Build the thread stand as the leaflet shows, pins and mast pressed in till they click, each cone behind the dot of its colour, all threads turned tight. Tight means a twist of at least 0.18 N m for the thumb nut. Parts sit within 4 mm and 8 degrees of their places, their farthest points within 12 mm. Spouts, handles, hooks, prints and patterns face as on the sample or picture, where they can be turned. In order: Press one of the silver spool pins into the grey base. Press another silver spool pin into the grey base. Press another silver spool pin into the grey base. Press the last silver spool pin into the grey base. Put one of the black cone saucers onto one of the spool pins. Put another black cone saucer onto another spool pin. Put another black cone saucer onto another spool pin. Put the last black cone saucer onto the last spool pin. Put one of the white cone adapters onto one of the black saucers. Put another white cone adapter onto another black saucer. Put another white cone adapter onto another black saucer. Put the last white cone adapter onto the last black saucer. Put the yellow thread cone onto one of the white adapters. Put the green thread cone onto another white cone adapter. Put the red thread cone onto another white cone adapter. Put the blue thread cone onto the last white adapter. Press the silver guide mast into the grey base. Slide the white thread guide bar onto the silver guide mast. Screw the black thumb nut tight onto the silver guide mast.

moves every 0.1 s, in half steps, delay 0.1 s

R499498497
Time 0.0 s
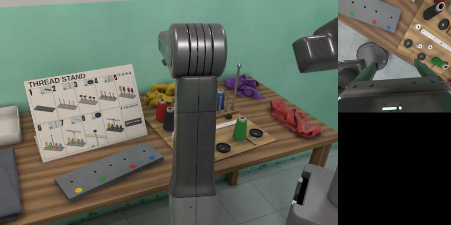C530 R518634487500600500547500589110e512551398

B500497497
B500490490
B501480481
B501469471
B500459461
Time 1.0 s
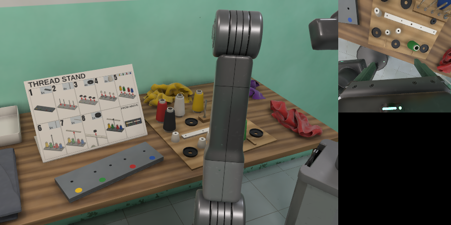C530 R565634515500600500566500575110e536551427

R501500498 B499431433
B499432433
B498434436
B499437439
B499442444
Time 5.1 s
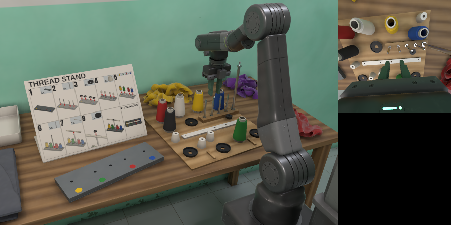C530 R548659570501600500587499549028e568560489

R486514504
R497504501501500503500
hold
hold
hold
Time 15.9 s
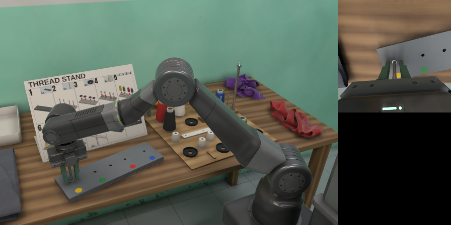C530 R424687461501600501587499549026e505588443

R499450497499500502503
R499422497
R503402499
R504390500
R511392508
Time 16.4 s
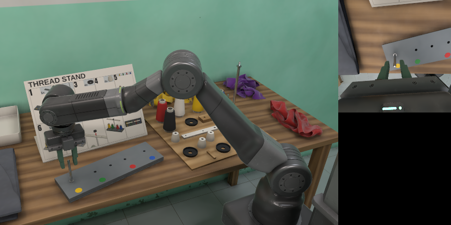C530 R424669460500600500587500549029e510582443

R526402523
R546420541
R565448556
R579476568
R583496573
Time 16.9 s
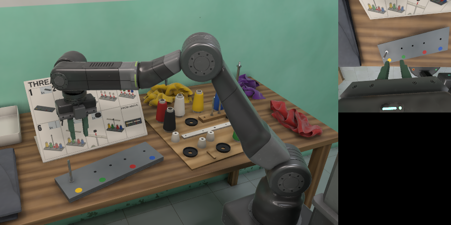C530 R434649470499600500587500549029e521572447

R583504573
R583506573
R583504573
R583504573
R583506573
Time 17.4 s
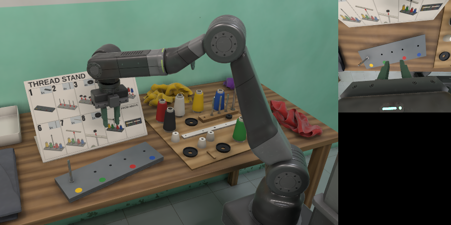C530 R456650490499600500587501549029e536562454

R583506573
R583506573
R583504573
R583506573
R583506573
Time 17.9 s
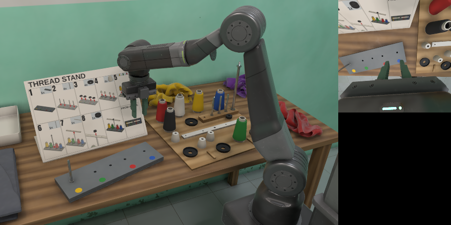C530 R478652510499600500587501549029e548557460

R583506573
R585504574
R583504573
R583506573501500498500
R583506573
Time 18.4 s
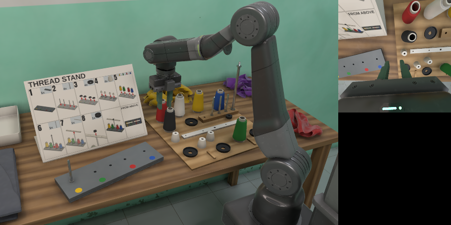C530 R500654530499600500587501549029e556555467

R583506573
R583506573
R583506573
R582506572
R582504572
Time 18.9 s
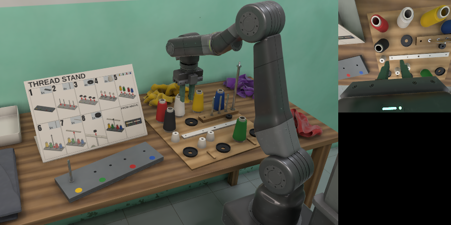C530 R520655548500600500587500550029e561556475

R583504570
R584506571
R583510570
R578514570
R566522559
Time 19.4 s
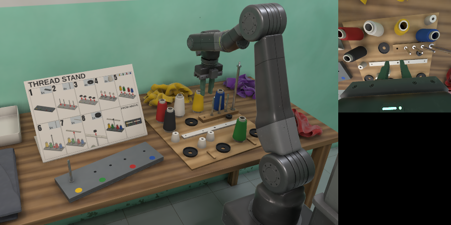C530 R542657567500600500587500549029e566559487

R543526537
R521522516
R507512504
hold
hold
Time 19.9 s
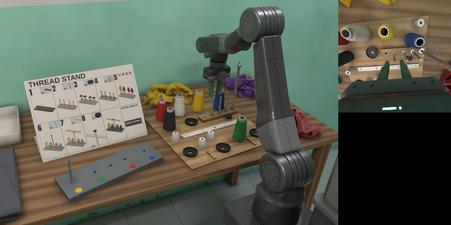C530 R552663577500600500587500550029e568563495

hold
hold
R499498497
hold
R499498497
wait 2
R499516497
R501534498
R501554498
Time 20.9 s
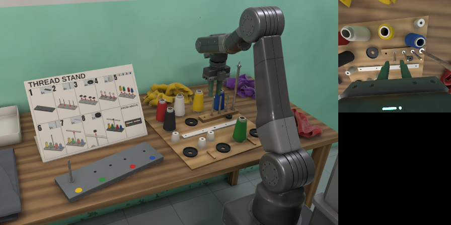C530 R552664576500600500587500549029e568563495

R501566498
R499572497
R501568498
R501552498
R501534498
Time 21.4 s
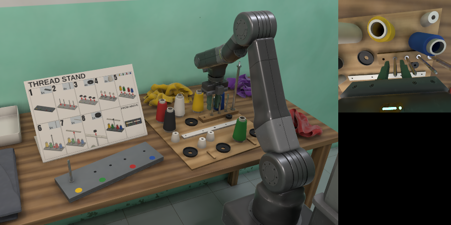C530 R552680576500600500587500549029e565568502

R499516497
hold
R501498498
R501498498500500500471
hold
hold
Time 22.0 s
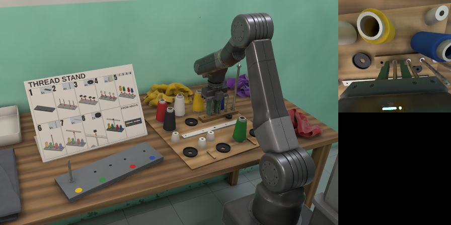C530 R552686576500600500587500549029e564570504

hold
hold
hold
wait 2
R501484498
R501468498
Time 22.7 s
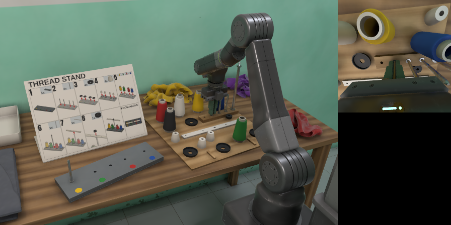C530 R552686576500600500587500549007e564570504

R499452497
R494442494
R476430478
R455426457
R438440439
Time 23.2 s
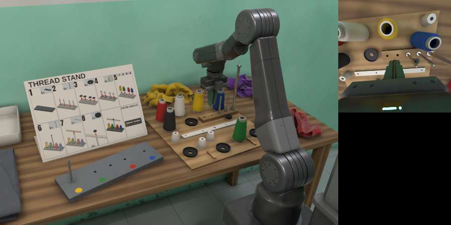C530 R548671573500600500587500549007e566565498

R426460430
R420478425
R418488424
R417496423
R417500423
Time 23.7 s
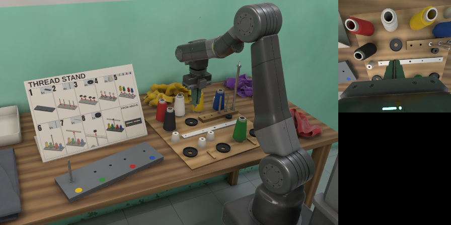C530 R528664554501600500587499549007e562559483

R419504422
R419506422
R419506422
R418506424
R418506424
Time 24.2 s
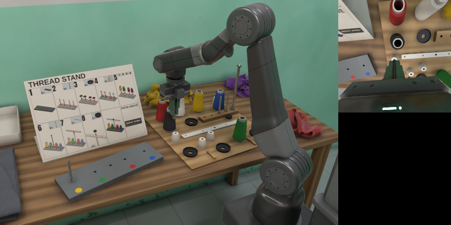C530 R506665534501600500587499549007e555557473

R418506424
R418506424
R418506424
R419506422
R419506422
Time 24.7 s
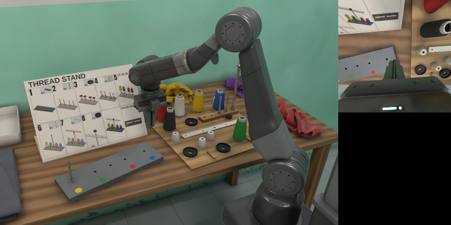C530 R483667513501600500587499549007e546559466

R418506424
R420508425
R420508425
R420512425
R420516425
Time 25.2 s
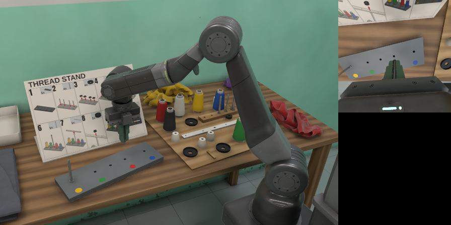C530 R461670493501600500587499549007e534564458

R422522426
R426532430
R436542438
R458544459
R481536481
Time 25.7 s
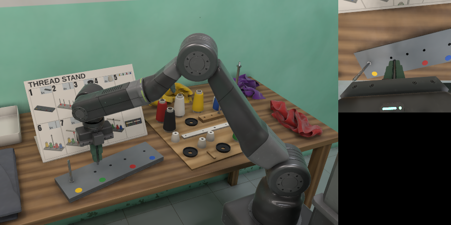C530 R442679475501600500587499549007e519573451

R496518495
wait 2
R503498499
hold
R504498500
hold
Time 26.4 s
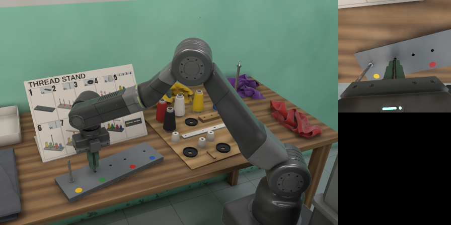C530 R440683473500600500587500549007e516576450

hold
hold
R502506501
R502512501
R502516501
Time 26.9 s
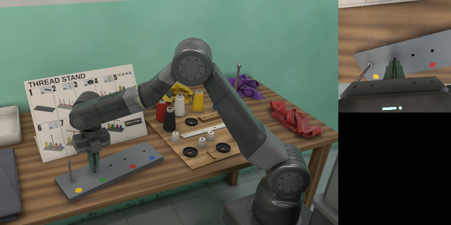C530 R440684474500600500587500549007e516576450

R503516499
R503520499
R501526498
R501530498
R501534498
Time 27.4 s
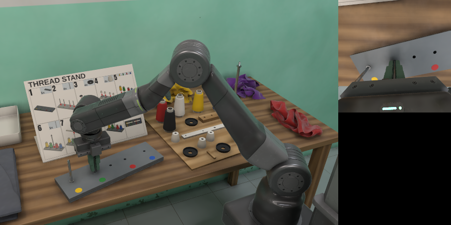C530 R440687474500600500587500549007e515578450

R503530499
hold
hold
hold
R502518496
R502510496
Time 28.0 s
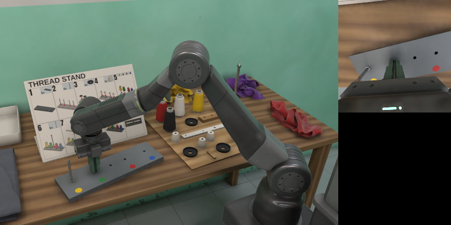C530 R440688474500600501587500549007e514578450

R502502496
R503496499
R503494499
hold
hold
R503498499
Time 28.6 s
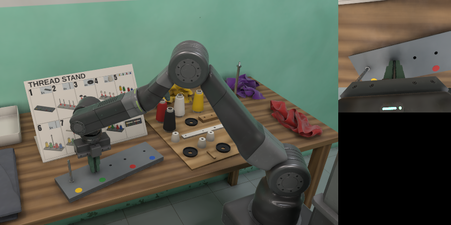C530 R440688474500600500587500549007e514578450

hold
hold
hold
R503498499500500500519
hold
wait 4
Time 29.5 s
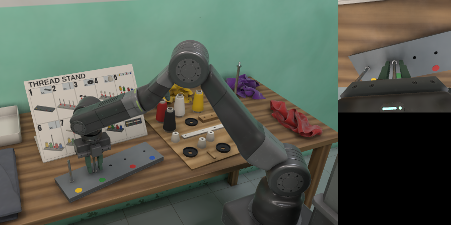C530 R440688474500600500587500549026e514578450

R503492499
R501476498
R501450498500500500503
R501422498
R503400499
R504392500
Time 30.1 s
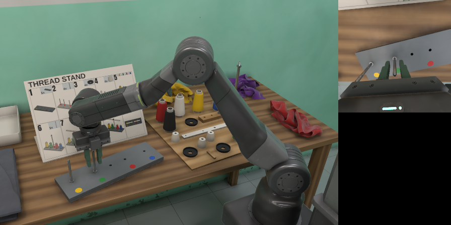C530 R440681474500600500587500549026e518575450

R511394508
R526402523
R546418541500498500500
R567448557
R579478568
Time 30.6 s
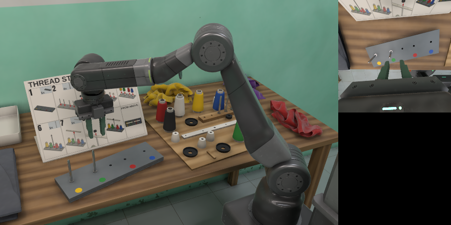C530 R445652478500600500587500550029e530566451

R583496573500498500500
R583504573
R584506571
R584506571500498500500
R583504573
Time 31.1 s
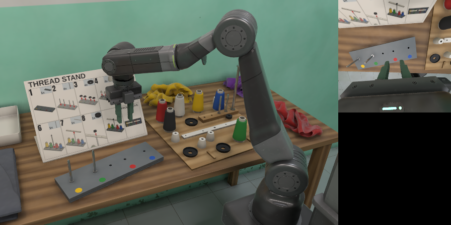C530 R467650497500600500586500551029e544558457

R583504573
R583506573501498498500
R585506574
R585506574
R584506571502498501500
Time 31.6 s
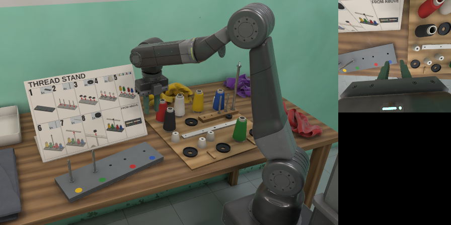C530 R489652517500600499585500553029e554555463

R584506571
R583504573501498498500
R583506573
R582506572
R583506573500498500500
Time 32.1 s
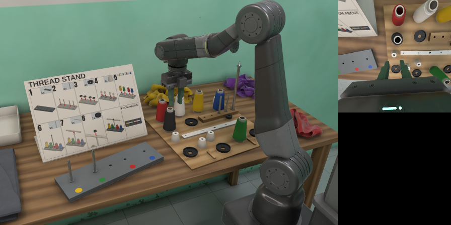C530 R511654537500600500584500554029e560555470

R583506573
R584506571503498499500
R583504570503498499500
R582504572
R583506573
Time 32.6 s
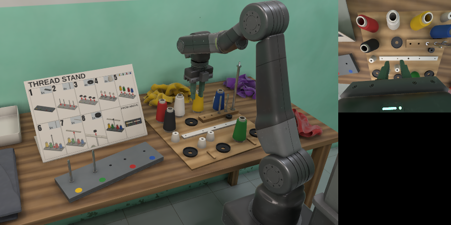C530 R533656556500600500583500555029e565557479

R583508573501498498500
R581508569
R577516567500498500500
R567522557
R546526536
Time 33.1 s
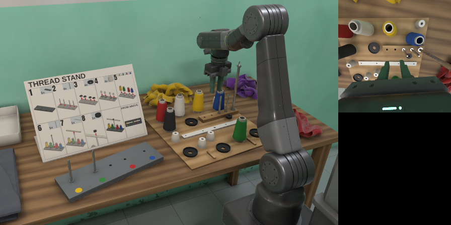C530 R554658576500600500582500557029e570562493

R523522517
hold
R500502500
hold
hold
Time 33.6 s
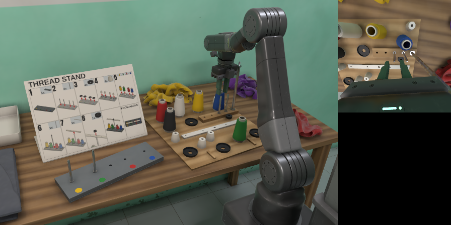C530 R561663582500600500582500557029e571565499

hold
hold
R497498496
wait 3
R501516498
R501534498
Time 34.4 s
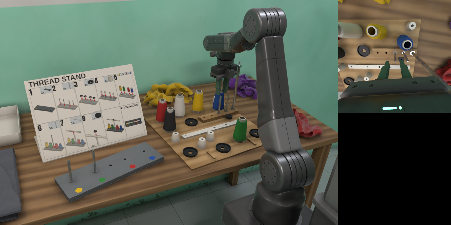C530 R560663581500600500582500557029e571564498

R501554498
R500564500
R500572500
R499568497
R499552497
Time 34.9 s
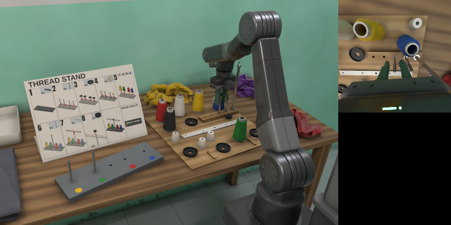C530 R560678582500600499582500557029e569569504

R501534498
R501516498
hold
hold
R500498500500500500471
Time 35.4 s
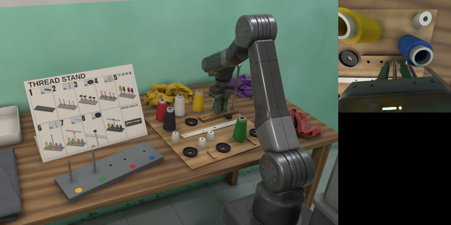C530 R561686581500600500582500557029e568572508

hold
hold
hold
hold
hold
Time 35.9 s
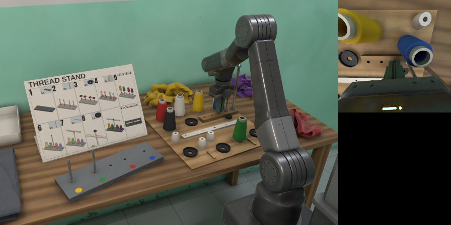C530 R560686582500600500582500557007e568572508

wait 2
R499486497
R499470497
R499454497
R495446493
R477440476
R457440458
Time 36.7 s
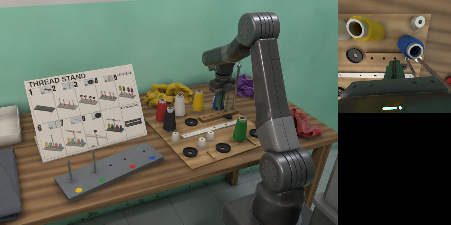C530 R560678581500600500582500557007e569569504

R437456441
R426478430
R421494428
R422500426
R422502426
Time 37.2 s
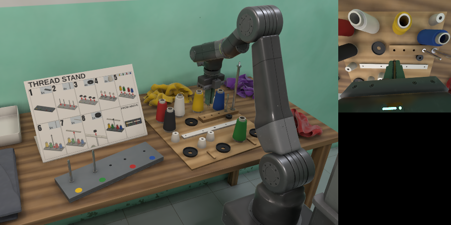C530 R544669566500600500582500557007e565561490

R422500426
R422500426
R421500428
R421502428
R422502426
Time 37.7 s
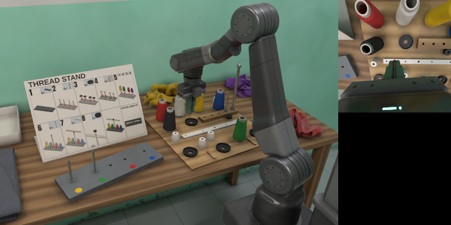C530 R522670546500600500582500557007e558558479

R422500426
R424500427
R424500427
R424500427
R421500428
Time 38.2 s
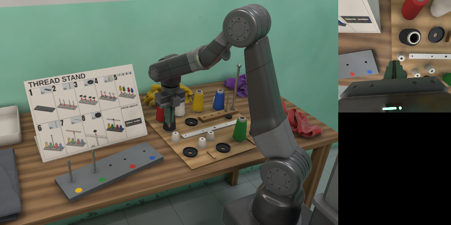C530 R501670527500600500582500557007e551558470

R423502428
R424502427
R424500427
R424504427
R425512429
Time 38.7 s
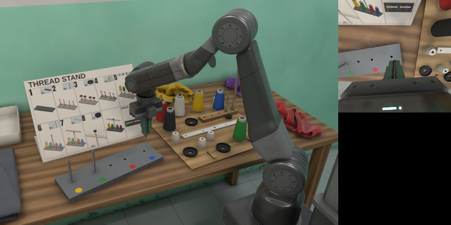C530 R482671509500600500582500557007e542560463

R433530439
R446548448
R469548469
R489536487
R499518497
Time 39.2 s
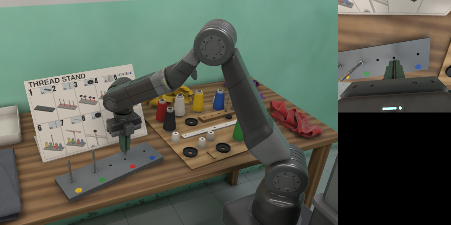C530 R464680493500600500582500557007e530566458

hold
hold
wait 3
R504498502
hold
R504498500
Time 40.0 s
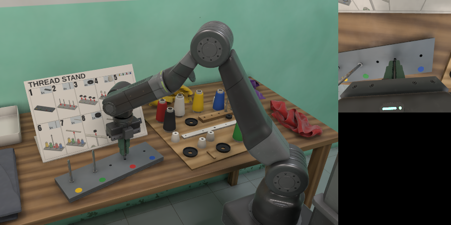C530 R464683493500600500582500557007e529567459

hold
hold
R502506501
R502512501
R502516501
R500516500
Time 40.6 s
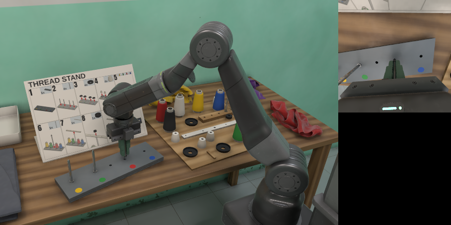C530 R464684493500600500582500557007e528568459

R503522499
R503528499
R503530499
R501536498
R503528499
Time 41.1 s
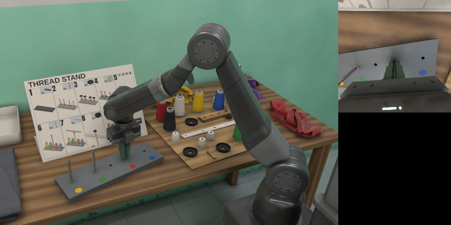C530 R464687493499600500582500557008e526569460

R503528499
hold
hold
R504516497
R504510497
R504502497
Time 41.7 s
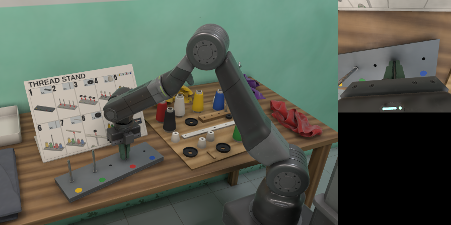C530 R464688493500600500582500557007e526570460

R504496497
R504494497
hold
R503494499500500500500
hold
hold
R503498499
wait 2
